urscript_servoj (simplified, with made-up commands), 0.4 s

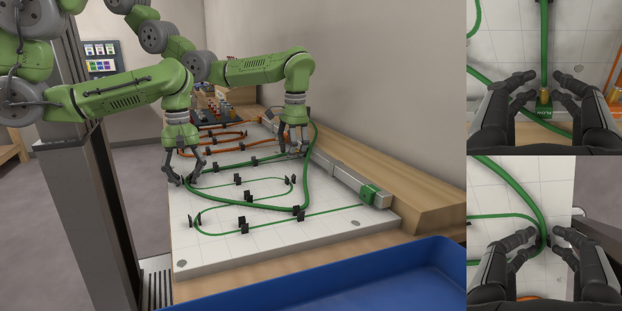R joints -3 -59 24 135 132 125 -40, 176 -212 -18, 0 -7 -100, -100 4 0, 26, tips 18 -21 147, 18 21 146, -18 21 146, -18 -20 146. L joints -40 41 5 51 139 120 88, 511 -169 -5, 0 0 -100, 3 100 0, 26, tips 19 21 147, 18 -21 146, -18 -21 147, -18 21 147. Torso joints 784. Base. Camera 150 -815 299, 24 89 -40, 96 -27 -3
right: servoj([-0.0489, -1.0269, 0.4130, 2.3619, 2.3000, 2.1832, -0.6922])
right: rq_move(203)
right: set_thumb([0.018, -0.021, 0.147])
right: set_index([0.018, 0.021, 0.146])
right: set_middle([-0.018, 0.021, 0.146])
right: set_ring([-0.018, -0.020, 0.146])
left: servoj([-0.7057, 0.7207, 0.0912, 0.8848, 2.4262, 2.0974, 1.5272])
left: rq_move(203)
left: set_thumb([0.019, 0.021, 0.147])
left: set_index([0.018, -0.021, 0.146])
left: set_middle([-0.018, -0.021, 0.147])
left: set_ring([-0.018, 0.021, 0.147])
set_torso([0.784])
set_base([0.000, 0.000, 0.0000])

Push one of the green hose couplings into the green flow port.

right: servoj([-0.2075, -1.0322, 0.5864, 2.3108, 2.0154, 2.4523, -0.6315])
right: set_index([0.018, 0.022, 0.146])
right: set_middle([-0.018, 0.022, 0.147])
right: set_ring([-0.018, -0.021, 0.147])
left: servoj([-0.7327, 0.6964, 0.1672, 0.8814, 2.2789, 2.2484, 1.3009])
left: rq_move(207)
left: set_thumb([0.018, 0.021, 0.147])
left: set_index([0.018, -0.020, 0.147])
left: set_middle([-0.018, -0.020, 0.147])
left: set_ring([-0.018, 0.020, 0.147])
set_base([0.000, 0.000, 0.0003])
